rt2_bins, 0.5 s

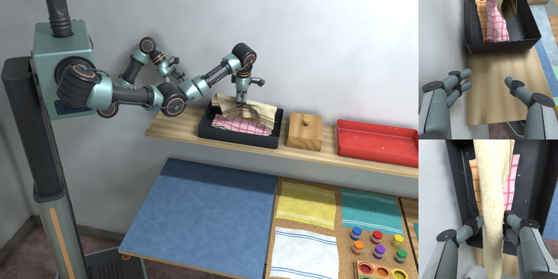R 693 -71 1242, 16 23 -96, -52 -81 -28, 11, tips 0 -14 144, 12 15 146, -12 14 145. L 489 134 1228, 49 -37 -79, -66 -75 -5, 58, tips 0 38 146, 12 -37 147, -12 -37 147. Base. Camera 100 -1293 1975, 29 77 -56, 94 -33 2

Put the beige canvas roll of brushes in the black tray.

0 128 129 128 127 130 128 255 128 128 128 128 128 128 128 128 128 128 128 128 128 128 128 138 128 128 128 128 128 128 128 128 128 128 128 128
